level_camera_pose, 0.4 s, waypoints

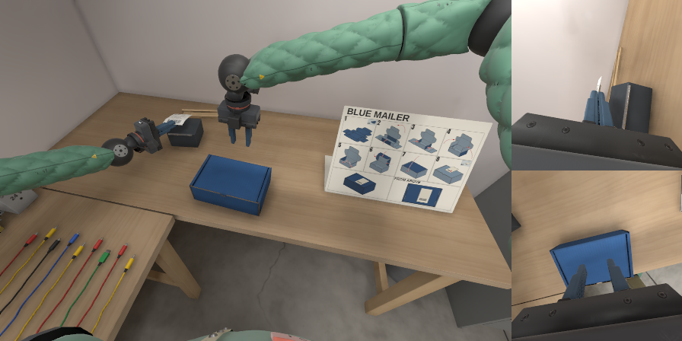R -45 456 528, 0 100 0, 96 0 -29, 38. L -309 501 668, 57 9 81, -1 99 -11, 0. Base. Head 2 48. Camera 657, 0 75 66, 100 0 0
R489614382500600500596500471038 L423625417557509581499599489000 B500500500 E500500

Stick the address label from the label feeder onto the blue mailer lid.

L435617380564507576499600492000 E501500
